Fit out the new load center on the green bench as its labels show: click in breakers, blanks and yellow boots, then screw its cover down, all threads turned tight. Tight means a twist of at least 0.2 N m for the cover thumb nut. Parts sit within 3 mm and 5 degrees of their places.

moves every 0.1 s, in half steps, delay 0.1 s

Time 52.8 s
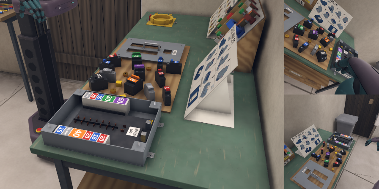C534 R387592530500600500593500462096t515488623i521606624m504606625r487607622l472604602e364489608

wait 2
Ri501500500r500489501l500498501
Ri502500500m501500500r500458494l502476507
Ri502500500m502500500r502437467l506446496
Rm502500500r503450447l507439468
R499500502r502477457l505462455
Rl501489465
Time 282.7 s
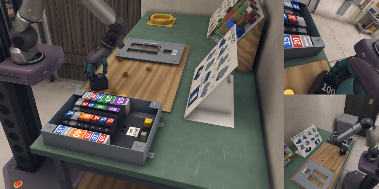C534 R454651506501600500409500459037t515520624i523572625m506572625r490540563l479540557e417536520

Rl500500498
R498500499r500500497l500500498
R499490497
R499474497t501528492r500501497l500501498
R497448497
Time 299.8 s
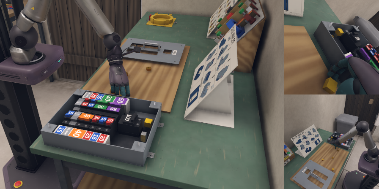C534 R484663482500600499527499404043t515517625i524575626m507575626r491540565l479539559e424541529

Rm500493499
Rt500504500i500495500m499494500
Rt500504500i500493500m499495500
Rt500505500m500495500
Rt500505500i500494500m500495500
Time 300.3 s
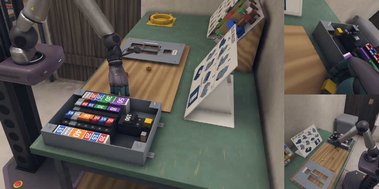C534 R484663481500600500527500404024t515526625i524565626m506563625r491540565l479539559e424540528

Rt500505499i499497499m500498499
Rt501516495i499492497m499493496r499501498l500500498
Rt503526491i498488496m499489495r500500497l501500497
R498492499t503529489i498486495m499487494r500500497
R498480499i498485495m500486494r500500497l501501497
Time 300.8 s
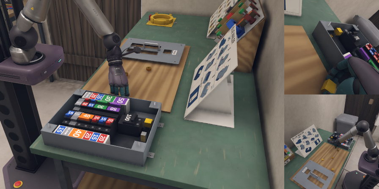C534 R484662481500600500526500404020t515528624i524563626m506562625r490540563l479539557e424540528

R498458499r500500497
R498436499r500500497l500500498
R498418499r500500497l500500498
R498408499
R498412499r500501498l500501498
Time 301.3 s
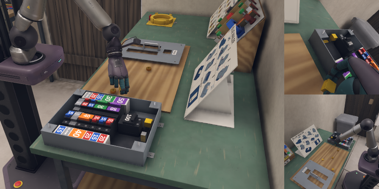C534 R484651481500600500526500404019t515528624i525563625m508562625r490540559l479540554e417536526

R498426499
R497448501
R498472499t504528490r499501499l500501499
hold
hold
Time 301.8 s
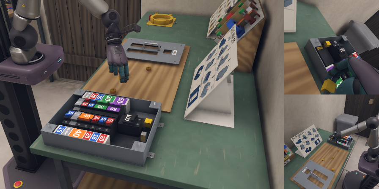C534 R484639481500600500527500404019t515528624i525563625m508562625r490541557l478541552e407531525

Rr500501499
hold
R497498497
R500490489500502500500
R507482475500508500500
R516480448500516500500
R524484421500522500500
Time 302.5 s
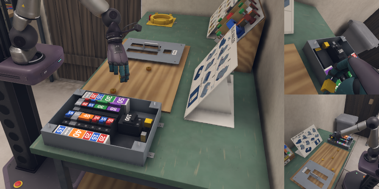C534 R484637479500600500524500403019t515528624i525563625m508562625r490542556l478542551e407531524

R536490389500528500500
R544494364500530500500e572540451
R550496347498532499500e580552437
R550498341498532499500
R550504341498532499500
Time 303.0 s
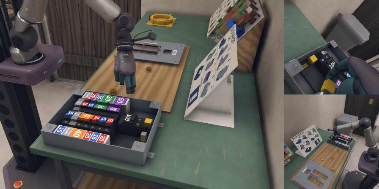C534 R493635453499600500503500400019t515528624i525563625m508562625r490542556l478542551e419538516

R549510344498532499500
R542518364498532499500t505528490r500501499
R535522386498528499500
R526520420498522499500
R517514446498516499500
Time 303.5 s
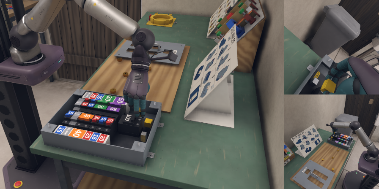C534 R503639423499600499480499402019t516528624i525563625m508562625r490543556l478542551e436555500

R508508471
hold
hold
hold
R499516502501498498500
R501534503501494498500
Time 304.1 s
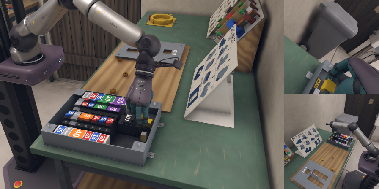C534 R505640418499600499475499403019t516528624i525563625m508562625r490543556l478542551e440562496

R499548502
R500550500
R497542501
R497530501500500500500
R497516501
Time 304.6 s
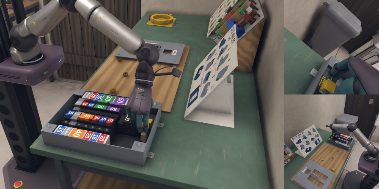C534 R505649418500600499478499403019t516528624i525563625m508562625r490543556l478542551e442565495

hold
hold
hold
R498500499t504531488i497484494m498484493
R497502501t504534486i496482493m498483492
R497506501500498500500
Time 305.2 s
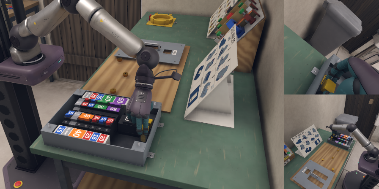C534 R505651418500600499477499403019t516528624i525563625m507562625r490543556l478542551e443566495

R499510502
R499512502
R497512501t504534485
R498510499
R497512501
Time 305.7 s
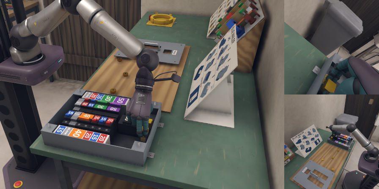C534 R505654418500600499478499402019t516528624i523563625m507561625r490543556l478542551e443566495

R499514502
R499512502
R499512502
R499512502
R497512501
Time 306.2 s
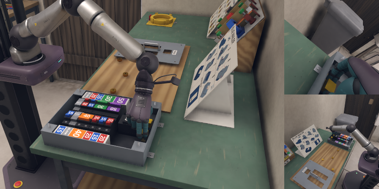C534 R505656418500600499478499402019t516529624i523563625m507562625r490543556l478542551e444568495

R497514501
R497518501
R499522502501500503500
R499524502
R499528502
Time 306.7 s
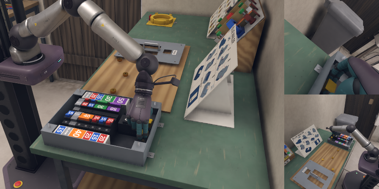C534 R505657418500600499479499402019t516528624i523563625m507561625r490543556l478542551e444568495

R497532501t503534486
R497536501
R497540501
R499544502
R501502498502500501500
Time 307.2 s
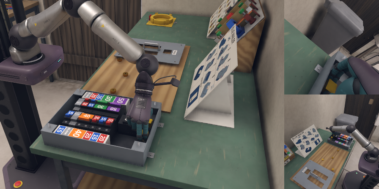C534 R505658418500600498479498402019t515528624i523562625m507561624r490543556l478542551e445569495

R500500500
hold
hold
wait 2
R498496504
R498490504
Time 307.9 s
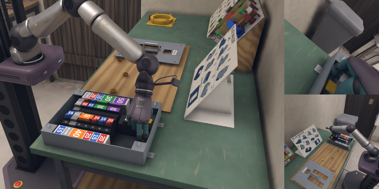C534 R505657418499600499478499402019t515528624i523562625m507561624r490543556l478542551e444569495

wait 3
R497490501
R497488501
hold
hold
R497498501
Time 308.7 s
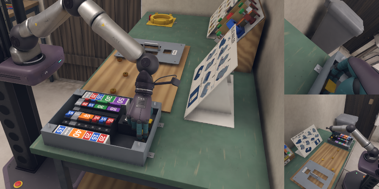C534 R505657418499600499479499402019t516528624i523563625m507561625r490543556l478542551e444568495

hold
hold
hold
hold
R497498501
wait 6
Rt502528490i498485495m498486493
R497494501t500511498i499494499m499494498
R499488502t500499500i500501500m500501500
Rt500497500i500503500m501503500
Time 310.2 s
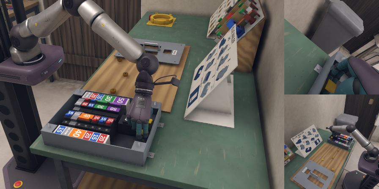C534 R505657418499600499479499402021t516527625i523563626m506562625r490543556l478542551e444568495

Rt500496499i500505499m501505499
Rt500490499i500512499m500514499r500499502l500499503
Rt500492500i500510500m500512500r500498506
Rt500496500i501506500m499507500r500498504l501497504
Rr500497504l501499504
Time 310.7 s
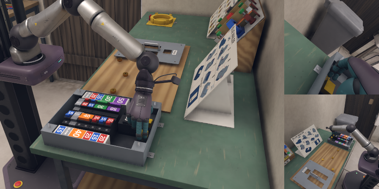C534 R505656418499600499479499402043t516518624i523575625m507575625r490541560l478540554e444567495

Rr500498504l501499504
hold
R497496501l500500502
R497492501r500501502
R497478501l500500501
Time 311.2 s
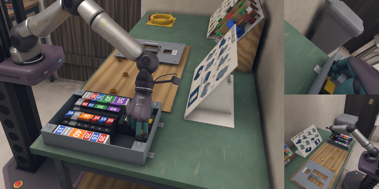C534 R505655418499600499479499402043t516518624i524575625m506576625r490539564l479539559e444568495

R498462499
R498442499
R498428499
R497426501
R497434501
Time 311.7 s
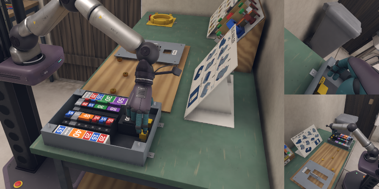C534 R505645418499600499479499402043t516518624i524575625m506576625r490540566l479539559e442564496

R497454501
hold
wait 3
Rt499500501i500501501m500500501
Rt499494502i499508502m500504501r500500504l500500501
Rt499483502i499518502m499514502r499501524l501497511
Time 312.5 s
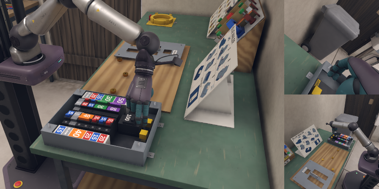C534 R505638418499600499479499402043t515518624i524576625m506576625r490540566l479539559e440561497

Rt500475500i498522500m498523501r497523549l500507536
Rt501477497i498519498m498525499r496551551l494538547
Ri498513497r498563530l492561531
Rt500494498i499506498r500540507l494552508
Rr501521498l499528495
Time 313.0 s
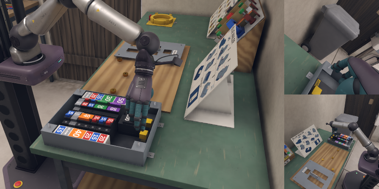C534 R505638418499600499479499402096t515490624i521603625m504604626r487585624l474572609e440561497

Rm500501500r500508498l500511496
Rl500506497
Rl499504498
Rr500501500
hold
